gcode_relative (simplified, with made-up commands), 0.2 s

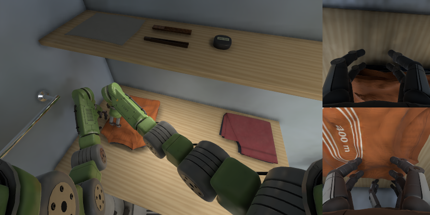R 525 249 94, 7 13 -99, -96 26 -4, 64, tips 18 -40 147, 18 40 147, -18 40 147, -18 -40 147. L 527 384 49, 2 5 -100, 97 -26 0, 52, tips 19 34 146, 18 -34 147, -18 -33 147, -18 34 147. Base. Head 0 54. Camera 107 3 795, 58 0 -81, 0 -100 0

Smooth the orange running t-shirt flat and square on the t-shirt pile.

T1 G91 G1 X0.6 Y1.0 Z-11.6 A0.0 B0.0 C0.0 S64.5
T2 G91 G1 X0.0 Y0.0 Z0.0 A0.0 B0.0 C0.0 S52.1
